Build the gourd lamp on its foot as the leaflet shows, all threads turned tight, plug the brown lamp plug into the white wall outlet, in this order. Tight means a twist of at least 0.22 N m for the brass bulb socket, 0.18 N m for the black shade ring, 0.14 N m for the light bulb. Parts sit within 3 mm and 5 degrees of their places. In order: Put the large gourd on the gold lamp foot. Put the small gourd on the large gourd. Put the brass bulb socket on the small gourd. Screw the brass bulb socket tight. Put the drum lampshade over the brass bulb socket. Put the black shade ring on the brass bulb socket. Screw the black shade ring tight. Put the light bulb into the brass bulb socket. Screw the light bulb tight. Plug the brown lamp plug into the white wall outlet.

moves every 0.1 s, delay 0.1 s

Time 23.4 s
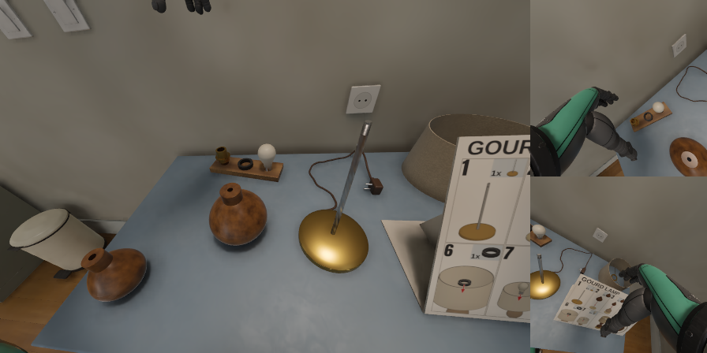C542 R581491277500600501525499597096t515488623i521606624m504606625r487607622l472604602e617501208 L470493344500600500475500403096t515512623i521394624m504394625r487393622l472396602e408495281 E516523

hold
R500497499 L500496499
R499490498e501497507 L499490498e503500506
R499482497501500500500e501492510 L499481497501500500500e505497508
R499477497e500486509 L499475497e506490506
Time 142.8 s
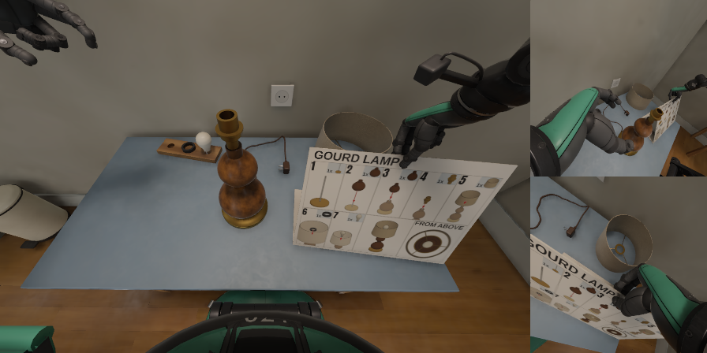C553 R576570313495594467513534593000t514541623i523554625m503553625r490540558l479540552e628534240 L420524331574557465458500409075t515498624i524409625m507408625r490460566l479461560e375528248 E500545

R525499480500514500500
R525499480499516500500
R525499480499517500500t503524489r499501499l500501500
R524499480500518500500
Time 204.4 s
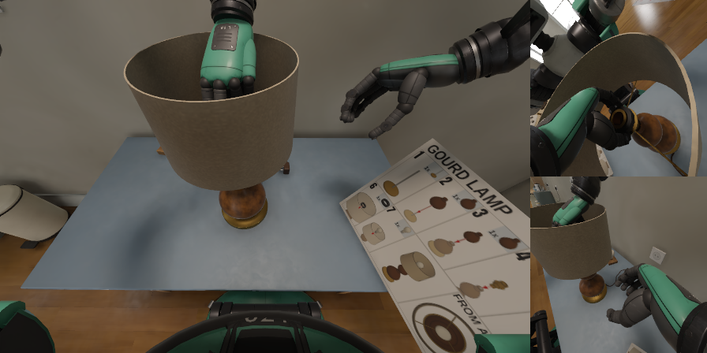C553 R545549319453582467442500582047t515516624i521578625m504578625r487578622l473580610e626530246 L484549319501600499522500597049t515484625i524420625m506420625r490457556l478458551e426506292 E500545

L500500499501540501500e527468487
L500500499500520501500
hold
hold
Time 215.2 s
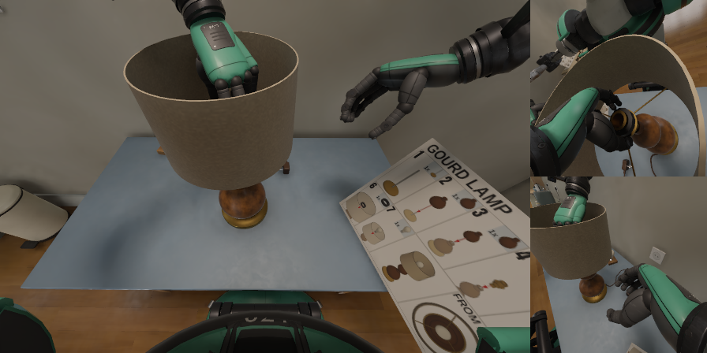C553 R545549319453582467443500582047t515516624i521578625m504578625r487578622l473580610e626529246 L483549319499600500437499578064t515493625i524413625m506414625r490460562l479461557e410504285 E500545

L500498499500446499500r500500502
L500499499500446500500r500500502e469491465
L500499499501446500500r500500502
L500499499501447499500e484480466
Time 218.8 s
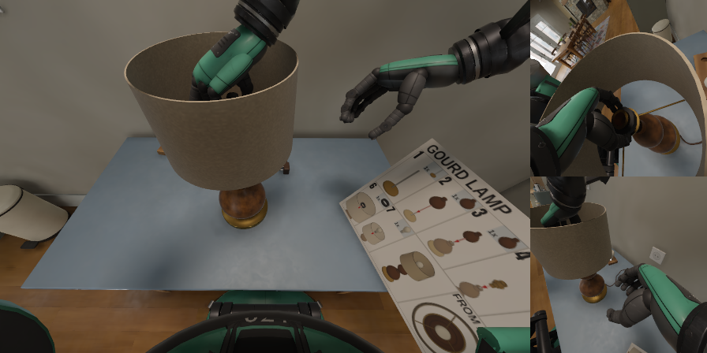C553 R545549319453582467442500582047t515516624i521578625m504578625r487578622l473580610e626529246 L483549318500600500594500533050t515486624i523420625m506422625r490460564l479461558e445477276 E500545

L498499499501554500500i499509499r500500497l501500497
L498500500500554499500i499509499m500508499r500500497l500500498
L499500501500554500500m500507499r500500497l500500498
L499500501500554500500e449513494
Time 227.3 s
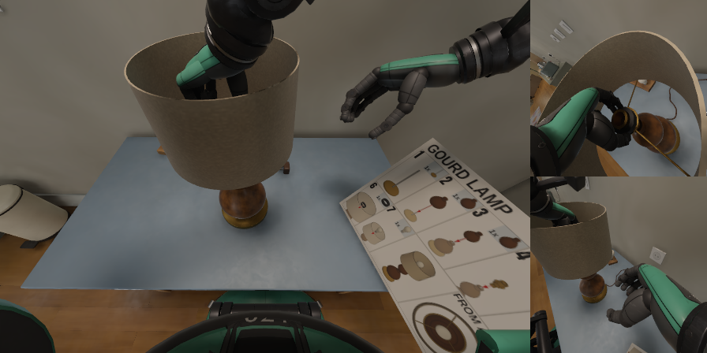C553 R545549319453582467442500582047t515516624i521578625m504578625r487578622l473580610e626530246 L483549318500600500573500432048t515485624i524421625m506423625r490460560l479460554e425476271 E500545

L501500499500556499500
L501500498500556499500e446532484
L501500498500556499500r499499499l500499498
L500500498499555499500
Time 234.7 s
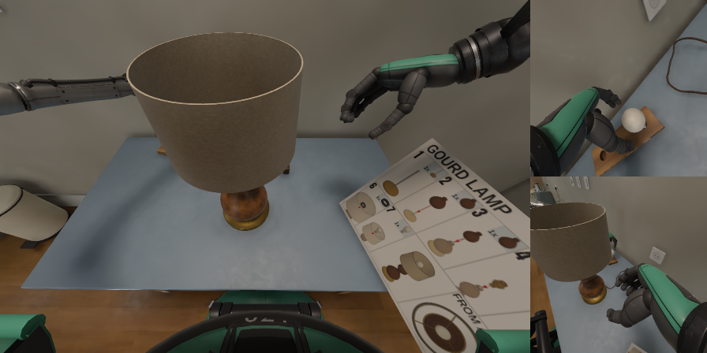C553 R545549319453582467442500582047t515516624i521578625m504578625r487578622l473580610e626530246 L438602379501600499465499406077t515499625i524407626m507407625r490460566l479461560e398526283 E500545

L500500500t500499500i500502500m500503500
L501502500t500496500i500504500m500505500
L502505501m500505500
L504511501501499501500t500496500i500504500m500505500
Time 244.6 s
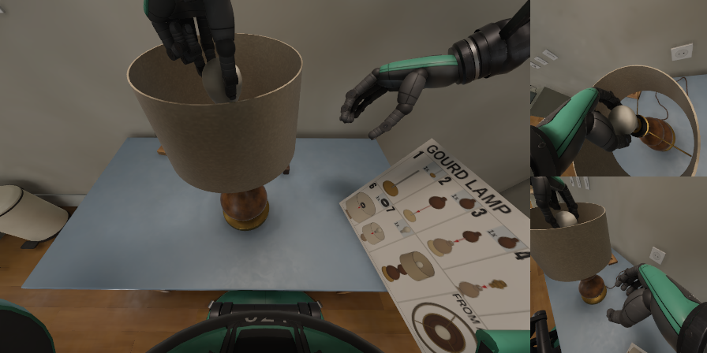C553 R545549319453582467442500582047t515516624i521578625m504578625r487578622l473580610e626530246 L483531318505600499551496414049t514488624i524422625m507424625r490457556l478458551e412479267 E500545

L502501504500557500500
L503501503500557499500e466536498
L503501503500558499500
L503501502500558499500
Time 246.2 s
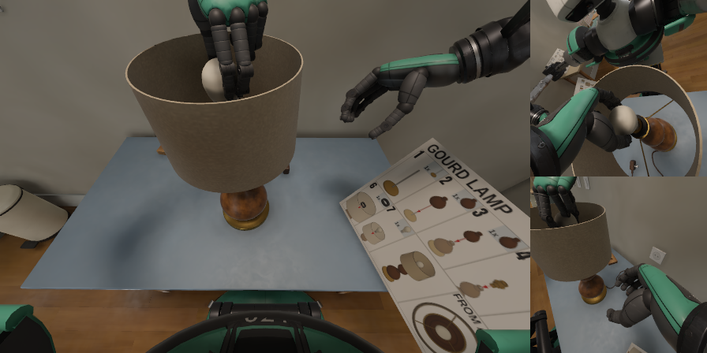C553 R545549319453582467442500582047t515516624i521578625m504578625r487578622l473580610e626530246 L486531317496600502457497590049t515488624i524423625m507425625r490457556l478458551e420509292 E500545

L500500495500540501500e535433475
L500500496500539501500e543434467
L500499497500535501500e543448467
L500499497500522500500e528471478
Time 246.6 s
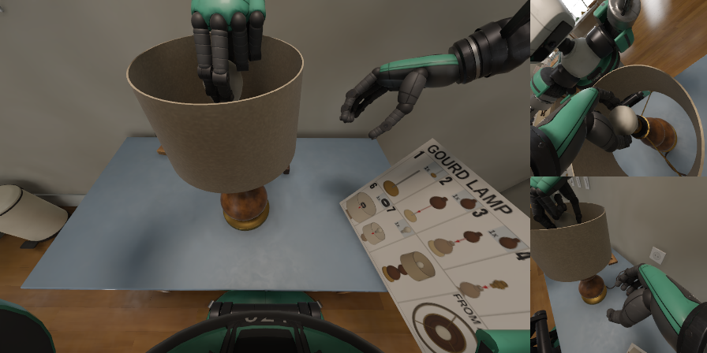C553 R545549319453582467442500582047t515516624i521578625m504578625r487578622l473580610e626530246 L486532316497600504512496599048t516489624i524423625m507426625r490457556l478458551e434486284 E500545

L500499498
hold
hold
Lt499488499i499504500m500503499
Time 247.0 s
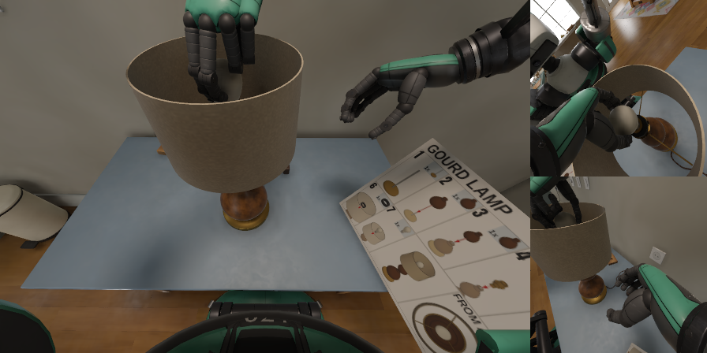C553 R545549319453582467442500582047t515516624i521578625m504578625r487578622l473580610e626530246 L485532316498600504531497595049t516489624i524423625m507426625r490457556l478458551e441479278 E500545

Lt500497500i500501500m500501500
L500499499500499501500t500501500i500499500m500499500
Lt500501500i500499500m500499500
L500499499501497500500t500501500i500498500m500498500e496502502
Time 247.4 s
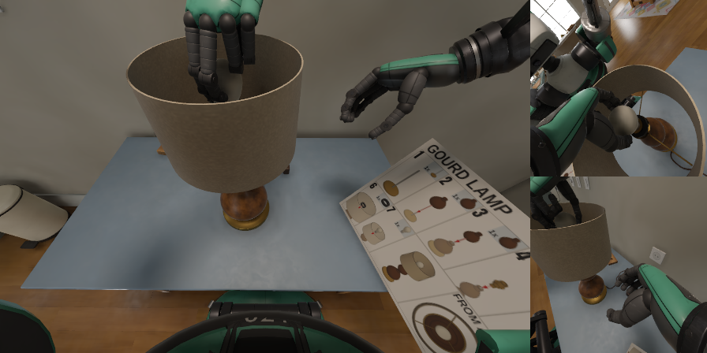C553 R545549319453582467442500582047t515516624i521578625m504578625r487578622l473580610e626530246 L485532316497600504531497595051t516490624i524422625m507425625r490457556l478458551e441479278 E500545

L500499500501492500500t500502500i500497500m500497500e491506505
L499500502500474500500t500505500i500493500m500492500r500501502l500501501e479514510
L499500503499456500500m500491500r500502504l501502503e465522513
L497500504499447499500t499501500r500503505l501502506e454526510
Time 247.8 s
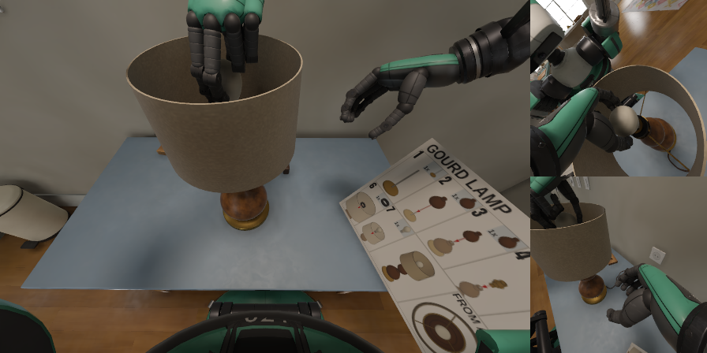C553 R545549319453582467442500582047t515516624i521578625m504578625r487578622l473580610e626530247 L485532317496600505515496599058t516493624i524419625m507421625r490457556l478458551e437482281 E500545

L496500503499445499500t499498500r500501506l500501504e448527503
L496500502500444499500t499497500e446527497
L498499501500444499500r500500504l500500502e446530492
L499498500500444499500r500500502e450527486
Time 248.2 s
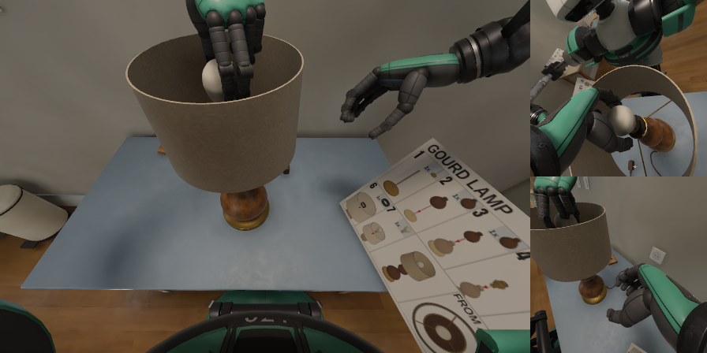C553 R545549319453582467442500582047t515516624i521578625m504578625r487578622l473580610e626530246 L485532318494600501441496581064t515494624i524415625m507415625r490459563l478460556e417493282 E500545

L499499500500444499500t500499500r500500502
L499498500500444499500l501500501
L500498499501444499500
L500499499501444499500e478485464
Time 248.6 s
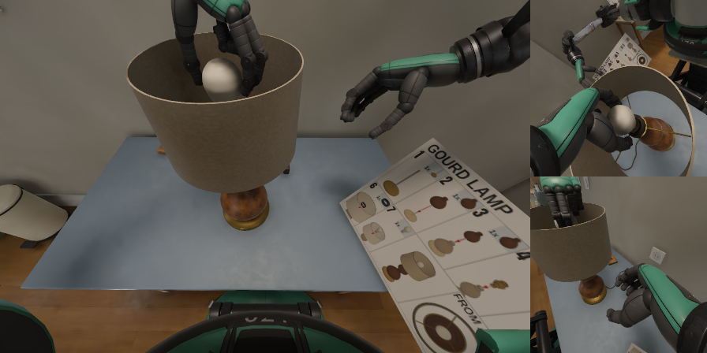C553 R545549319453582467442500582047t515516624i521578625m504578625r487578622l473580610e626530246 L484532318496600497401496514062t515492624i524415625m507415625r490459565l478460558e400499274 E500545

L501499499501444499500l500501501
L501499499501444499500e497471466
L501499499501445500500
L500499499501445500500e514473485
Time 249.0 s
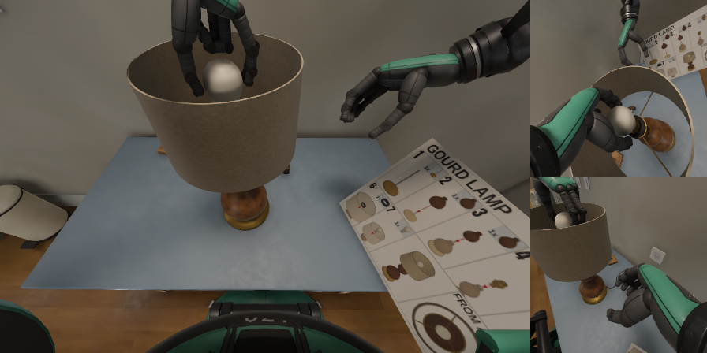C553 R545549319453582467442500582047t515516624i521578625m504578625r487578622l473580610e626530246 L485532318500600495421497439062t515492624i524415625m507415625r490459566l479461559e394491260 E500545

L500500499501446501500e517484503
L500500500501446501500e523490517
L500500500501445501500e530492526
L500499500501444502500e538492530
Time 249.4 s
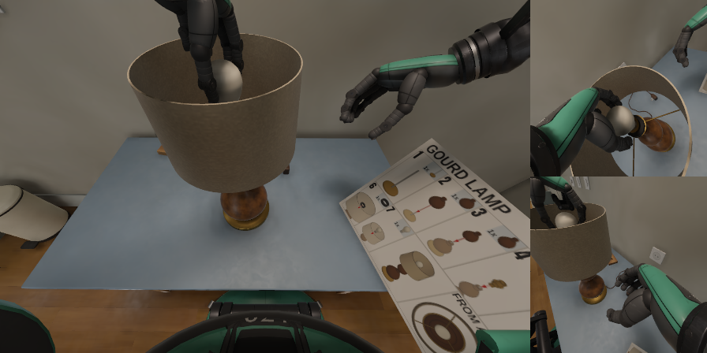C553 R545549319453582467442500582047t515516624i521578625m504578625r487578622l473580610e626530247 L484532317503600497486497401062t515492624i524415625m507415625r490459566l478461559e400483260 E500545

L500499499501444502500
L500500498500444502500
L500499498500444502500e553480507
L500499499499444502500
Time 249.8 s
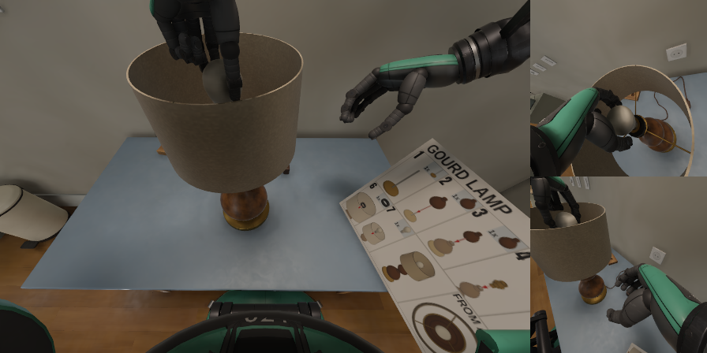C553 R545549319453582467442500582047t515516624i521578625m504578625r487578622l473580610e626530246 L484531317503600500561498421062t515492624i524415625m507415625r490459566l478461559e417478269 E500545

L500499499500444502500e546492507
L500500500499444501500
L500499500499445501500e535501508
L500500500499445501500e536498500
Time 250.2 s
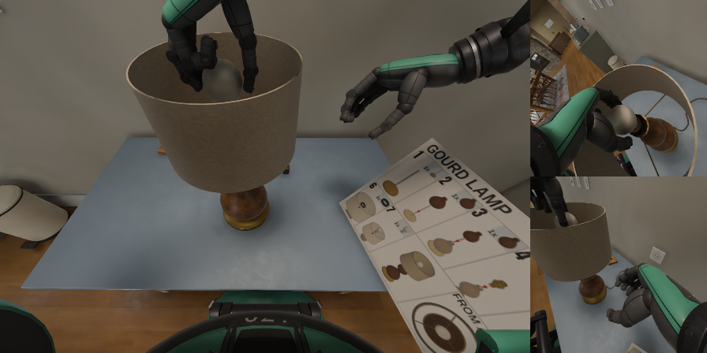C553 R545549319453582467442500582047t515516624i521578625m504578625r487578622l473580610e626530246 L484531317502600502599499490062t515492624i524415625m507415625r490459566l478461559e436474272 E500545

L500499500499448501500e535494493
L501499500500465500500
L501498500500486500500e509498497
L499500499
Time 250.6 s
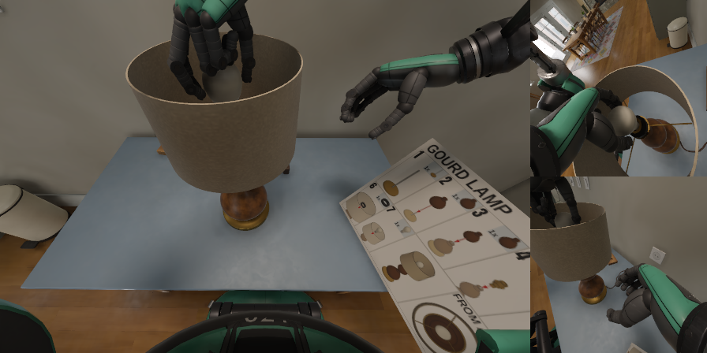C553 R545549319453582467442500582047t515516624i521578625m504578625r487578622l473580610e626530246 L484531317499600501583500555062t515492624i524415625m507415625r490459566l478461559e448473271 E500545

hold
hold
L500500500
hold
L499501501
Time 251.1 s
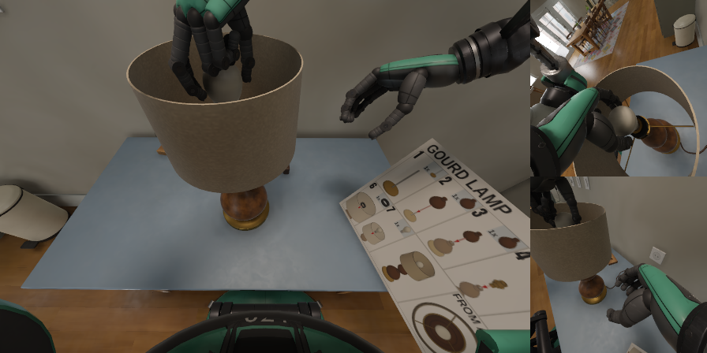C553 R545549319453582467442500582047t515516624i521578625m504578625r487578622l473580610e626530246 L484531317499600501582500557062t515492624i524415625m507415625r490459566l478461559e449473271 E500545

hold
L500500500
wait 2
Lt500495500i500505500m500505500
hold
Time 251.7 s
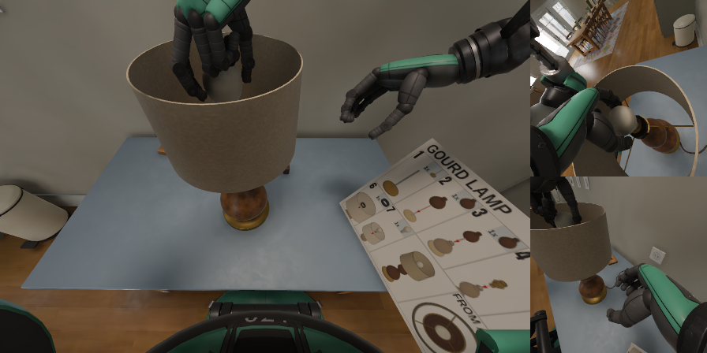C553 R545549319453582467442500582047t515516624i521578625m504578625r487578622l473580610e626530246 L484531317499600501582500557062t515492624i524415625m507415625r490459566l478461559e449473271 E500545

Lt500495500i500505500m500505500
L500500500500501500500t500495500i500505500m500505500
L499500500500502500500t500496500i500502500m500501500
L499500500500506500500t500491499i499504499m500503499r500500498l501499498
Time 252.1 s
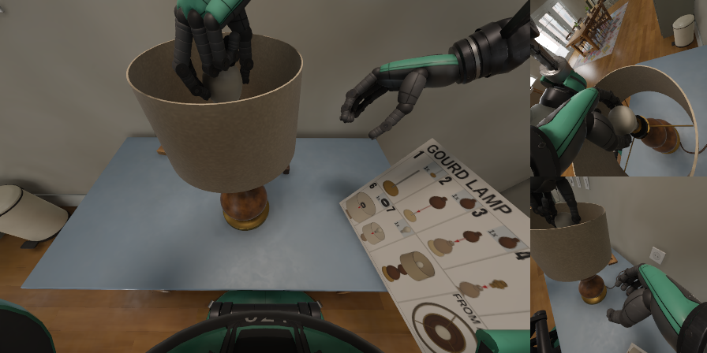C553 R545549319453582467442500582047t515516624i521578625m504578625r487578622l473580610e626530246 L484532317499600501583500556052t515488624i524420625m507421625r490459566l478461559e449473271 E500545

L499500500500524500500t501485498i499506499m500505498r500500497e487500500
L499500500500543499500l501500497
L498499500500554499500t501485499i500508500m500507499r500500497l501500498
L498499500501556500500r500500497l500500498
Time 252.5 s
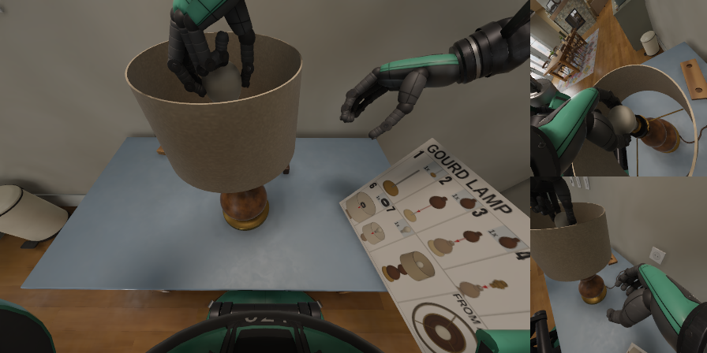C553 R545549319453582467442500582047t515516624i521578625m504578625r487578622l473580610e626530246 L484532317501600501599499517050t515486624i523420625m506421625r490460563l479461557e444473271 E500545

L499499501501555500500t501485498r500500497l500500498e466495487
L500500502501555500500r500500497l500500498
L501500502500555500500e452510495
L501500502500555500500t502485498r500499497l500499498e447521501
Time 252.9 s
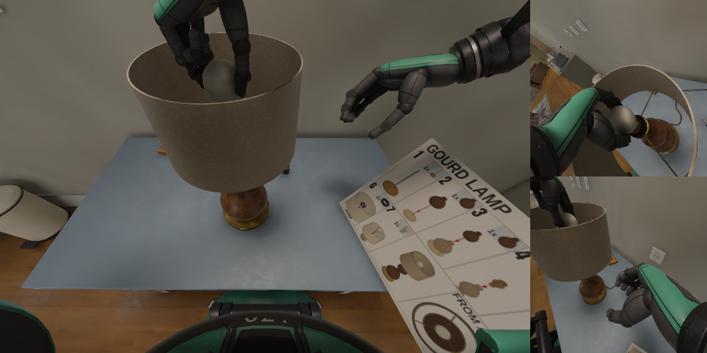C553 R545549319453582467442500582047t515516624i521578625m504578625r487578622l473580610e626530247 L484532318501600501581500441050t514486624i524421626m506421625r490460560l479461554e430471266 E500545

L501500503500555500500e444533507
L501500503500555500500
L501500503500555499500t504485498r499499499l500499498
L502500502500555499500
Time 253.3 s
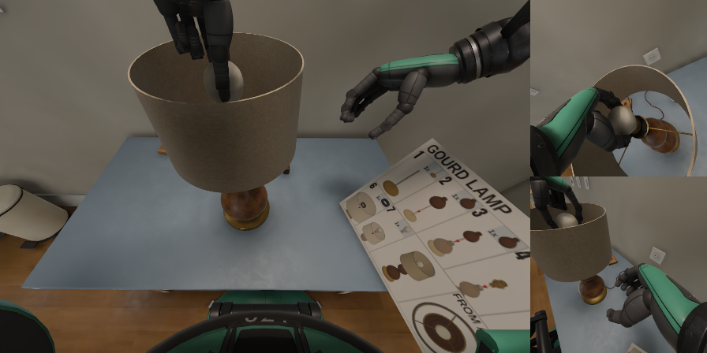C553 R545549319453582467443500582047t515516624i521578625m504578625r487578622l473580610e626530247 L484532318500600500514500401050t513487624i524422626m506422625r490459557l479460552e408483268 E500545

L502500502500555499500e466536496
L502500502499556499500i499506499r500499499l500499500
L503500502499556499500
L502500501499555499500e494526511
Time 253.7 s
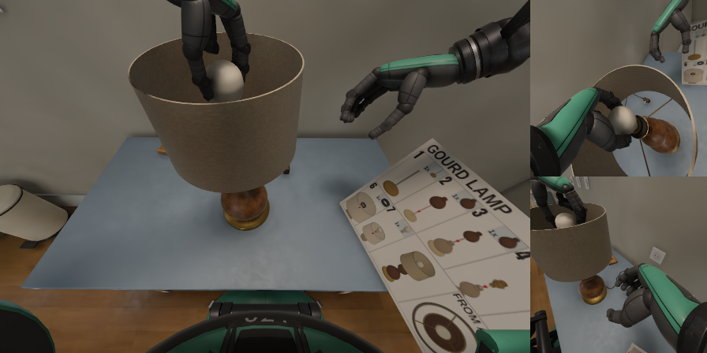C553 R545549319453582467443500582047t515516624i521578625m504578625r487578622l473580610e626530247 L485532318500600499439499421050t515488624i524422626m506423625r490458556l478458551e393498266 E500545

L502500501499555499500
L502500500499556499500
L502500500499556499500e521514529
L501500499499556500500t499484498
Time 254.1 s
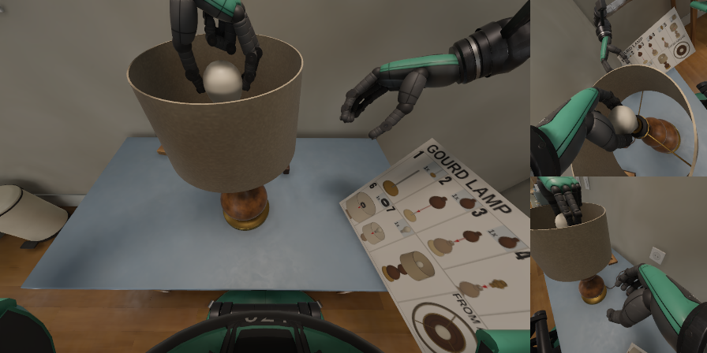C553 R545549319453582467443500582047t515516624i521578625m504578625r487578622l473580610e626530246 L485532319499600500401499488050t517487624i524421625m506422625r490457556l478458551e393508273 E500545

L501500499499556500500
L501500498498557500500e541505532
L501500498498557501500t498486498i499509499e545497527
L500500498499555501500
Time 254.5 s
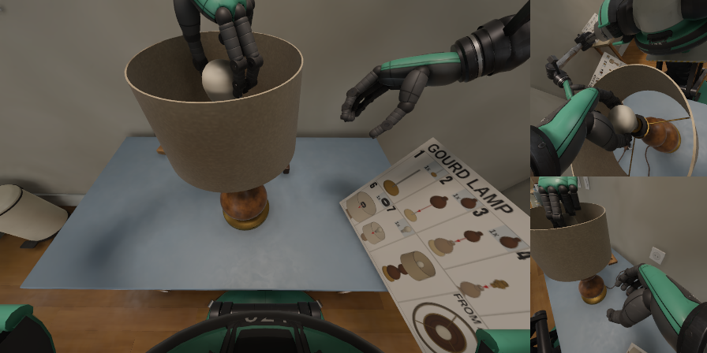C553 R545549318453582467442500582047t515516624i521578625m504578625r487578622l473580610e626530246 L485532318500600501422500563050t516486624i524420625m506421625r490457556l478458551e406511285 E500545

L500500498499547501500e540497518
L501500498499539501500e532480506
L501500498499535501500e529454492
L501500498500533501500e534437480
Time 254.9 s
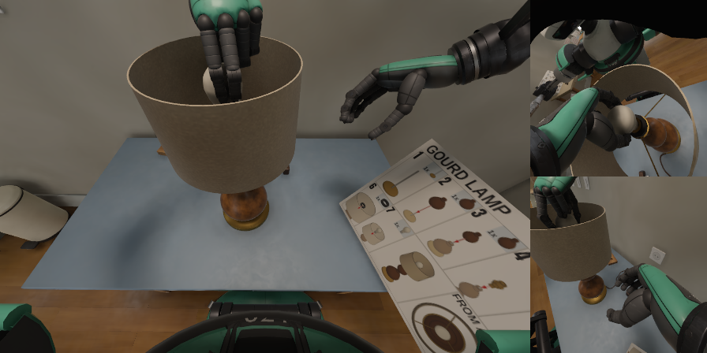C553 R545549319453582467442500582047t515516624i521578625m504578625r487578622l473580610e626530246 L485532318500600500476500597050t515486624i524421625m506421625r490457556l478458551e421508292 E500545

L501499498500533501500e543434471
L501499498500532500500e550442466
L500499498501528500500e543460471
L500499499501517500500e524480483
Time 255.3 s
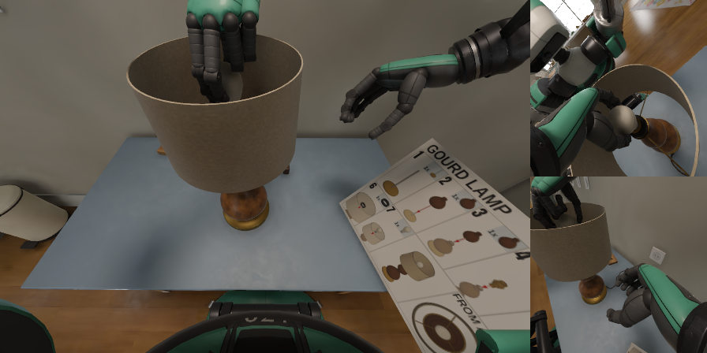C553 R545549319453582467442500582047t515516624i521578625m504578625r487578622l473580610e626530246 L485532317499600500522500598050t515487624i524421625m506422625r490457556l478458551e437483281 E500545

hold
hold
hold
hold
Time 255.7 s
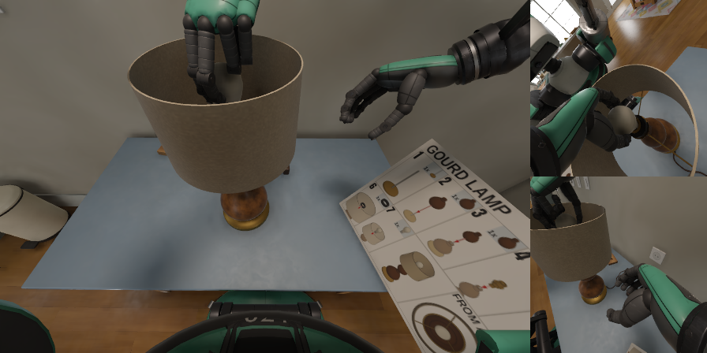C553 R545550319453582467442500582047t515516624i521578625m504578625r487578622l473580610e626530246 L485533317499600501531499595050t515487624i524421625m506422625r490457556l478458551e444478277 E500545

Li500507499m500505499
L500499499500499500500t500494500i500503500m500502500
L500499499500497500500t500501500i499500500m500499500
L500499500500492500500t500501500i499499500e491506505
L500499501500474500500t500501500i500498500m500498500e473517513
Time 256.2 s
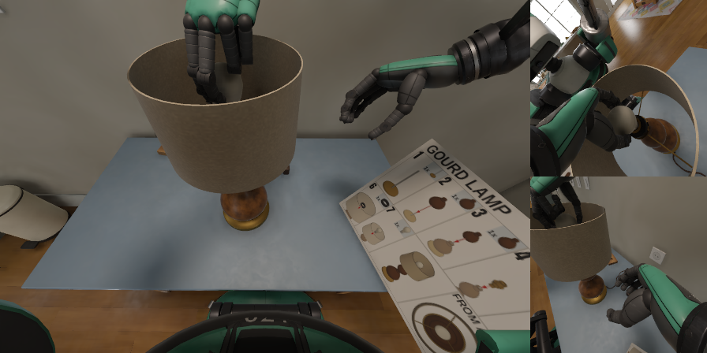C553 R545550319453582467442500582047t515516624i521578625m504578625r487578622l473580610e626530246 L485533317499600501529500596051t515488624i524421625m506421625r490457556l478458551e443478278 E500545

L499499502500456500500t500501500i500498500m500498500e456524515
L497499502499446499500t501503500i500496500m500496500e448522507
L497499501499444499500t501504500i500495500m500495500r500501502l501502503e446518498
L499499500500444499500t501503500m500496500r500502506l500501503e445520493
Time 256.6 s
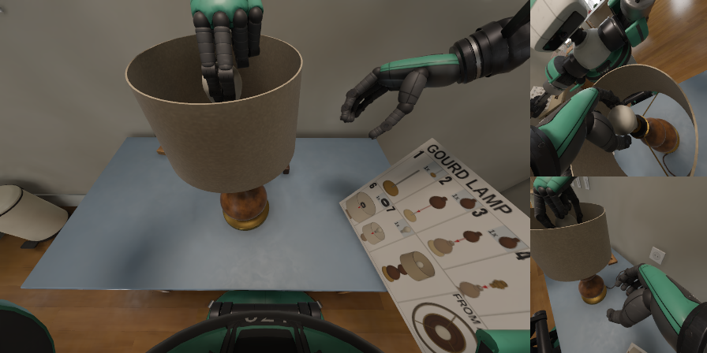C553 R545549319453582467443500582047t515516624i521578625m504578625r487578622l473580610e626530246 L485532318498600500477499597057t514490624i524417625m507418625r490457556l478458551e428485281 E500545

L500499500500444500500t500501500i500499500r500501504l500501504e444524488
L499500500500444499500l500501502e447527485
L499499501500444499500r500500502l501502504e451527481
L499499501500444499500l501501504
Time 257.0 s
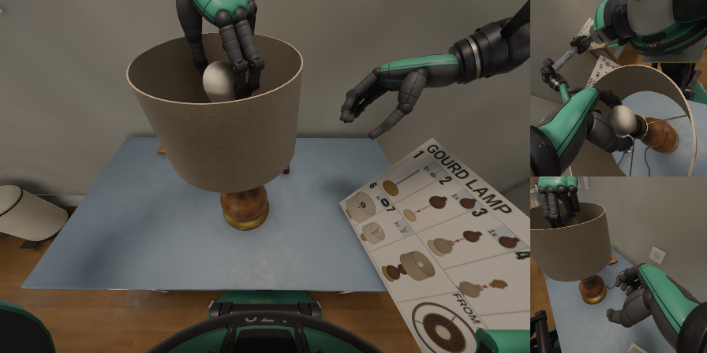C553 R545549319453582467443500582047t515516624i521578625m504578625r487578622l473580610e626530246 L484532318498600499414499552063t515493624i524414625m507415625r490459561l478460555e407495277 E500545

L500499500501444499500r500500502l501501503
L501498499501444499500r500500502
L502498498501445499500r500500502l500500501e490478466
L501499499501447500500r500500502
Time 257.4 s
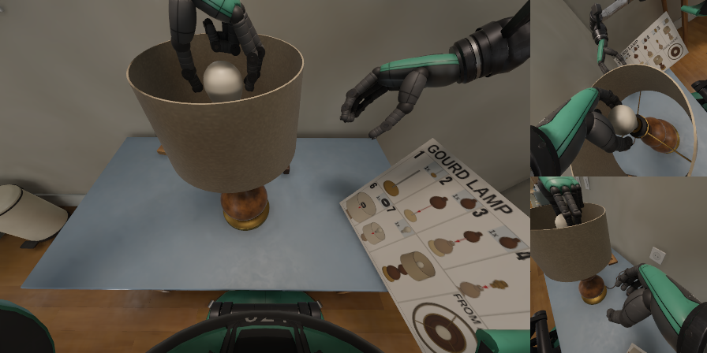C553 R545549319453582467442500582047t515516624i521578625m504578625r487578622l473580610e626530246 L484532318499600499403499474063t515493624i524414625m507414625r490459563l479461559e394496266 E500545

L501500499501448500500
L500500499500448500500r500501501e514475488
L500500499500447501500e518484504
L500500500501446501500e524490518
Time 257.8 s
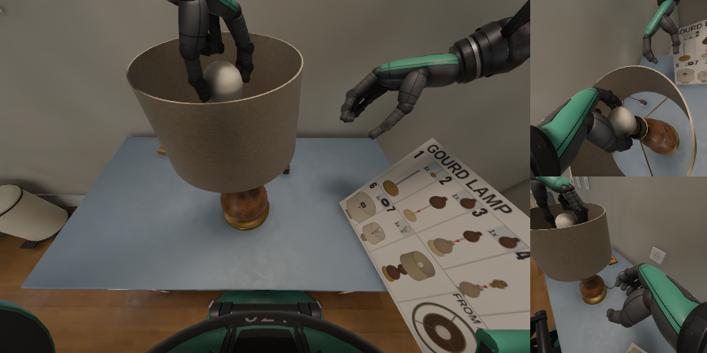C553 R545549319453582467442500582047t515516624i521578625m504578625r487578622l473580610e626530247 L485532318501600499447499415063t515493624i524414625m507414625r490459565l478461560e396485256 E500545

L500500501501445501500e531493528
L500499500501444501500e538491530
L500499499500444501500
L501499498500445502500
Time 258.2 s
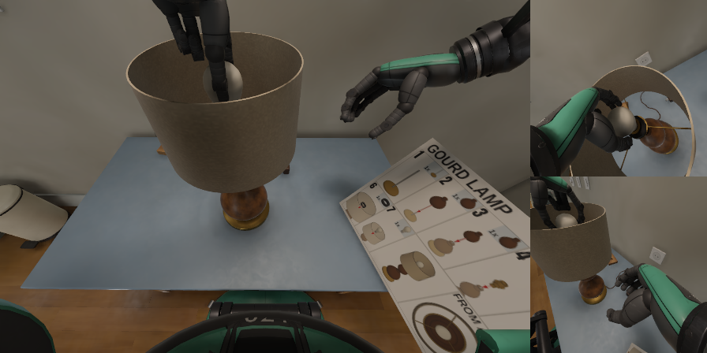C553 R545549319453582467442500582047t515516624i521578625m504578625r487578622l473580610e626530246 L484532318502600500522499403063t515493624i524414625m507414625r490460566l478461560e407481265 E500545

L501499498499445502500e555479507
L500500499499444502500
L499499500500444501500e547492506
L500500500500444501500
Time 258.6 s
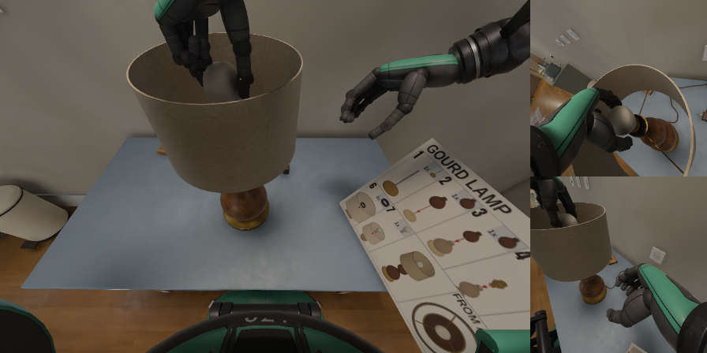C553 R545549319453582467442500582047t515516624i521578625m504578625r487578622l473580610e626530247 L484532318501600500585499448063t515493624i524414625m507414625r490460566l478461560e428474270 E500545

L500499500499444501500e536502509
L500500500499445501500e535500503
L500500500499446501500e536495495
L501499500500461500500e526496494
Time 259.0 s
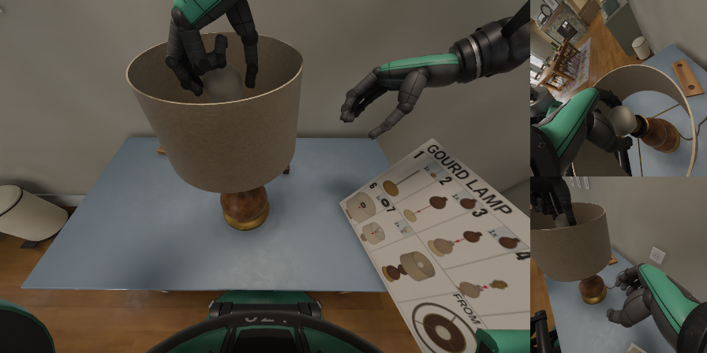C553 R545549319453582467442500582047t515516624i521578625m504578625r487578622l473580610e626530246 L484532317500600500597500525063t515493624i524414625m507414625r490460566l478461560e444474273 E500545

hold
L499500499500496499500
hold
hold
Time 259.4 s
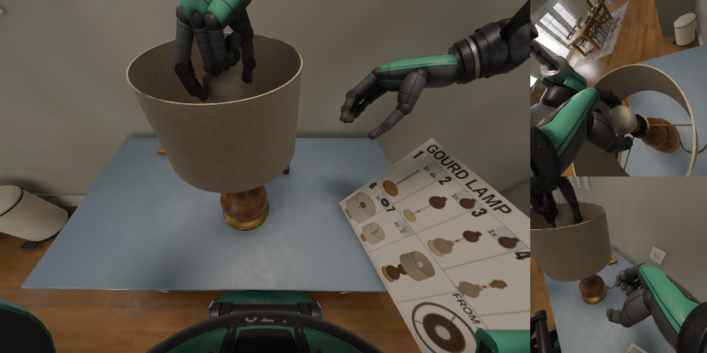C553 R545549319453582467442500582047t515516624i521578625m504578625r487578622l473580610e626530246 L485532318500600500582500557063t515493624i524414625m507414625r490460566l478461560e450473271 E500545

L501500500500501500500t500498500i500501500m500501500
Lt500494500i500505500m500505500
L500500500500501500500
L499500500500502500500t500495500i500505500m500505500
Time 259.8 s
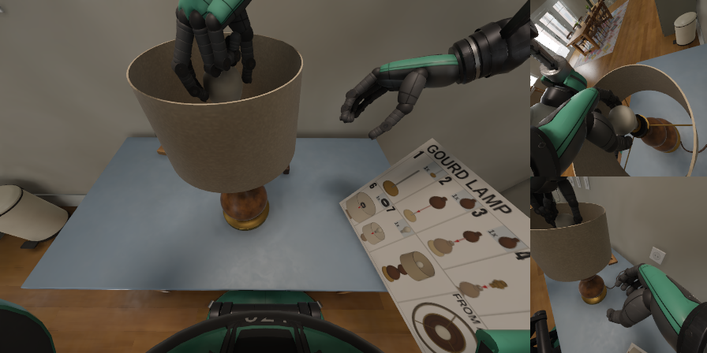C553 R545549319453582467442500582047t515516624i521578625m504578625r487578622l473580610e626530246 L485532318500600500582500557059t515491624i524416625m507416625r490460566l478461560e450473271 E500545

L500499500500502500500t500496500i500499500m500499500
L500499500500506500500t500497500i500501500m500501500
L500500500500525500500t500492499i500504499m500504499r500499498l501500498e489500500
L499500500500545500500t500487499i499508500m500508499r500500497
